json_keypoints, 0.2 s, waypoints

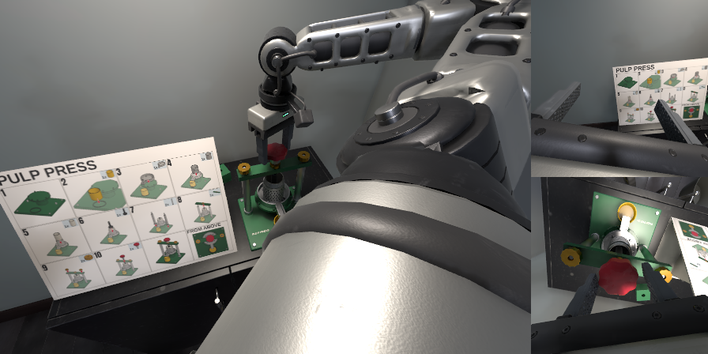R 277 -407 228, 0 0 -100, 25 97 0, 64. L 425 150 423, 69 -61 -39, -72 -63 -30, 110. Base. Head -57 47. Camera 83 -67 559, 37 -57 -73, -84 -54 0
{"right": {"points": [276.2, -406.6, 347.9, 266.4, -448.0, 228.0, 287.2, -366.2, 227.8]}, "left": {"points": [341.3, 222.5, 470.1, 378.0, 108.8, 404.0, 471.2, 190.8, 442.7]}, "base": [0.0, 0.0, 0.000], "head": [-0.998, 0.819]}

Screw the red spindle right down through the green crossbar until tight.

{"right": {"points": [276.5, -406.6, 347.6, 268.2, -441.1, 227.7, 285.9, -372.9, 227.5]}, "left": {"points": [341.3, 222.5, 470.2, 378.0, 108.9, 404.1, 471.2, 190.8, 442.8]}}
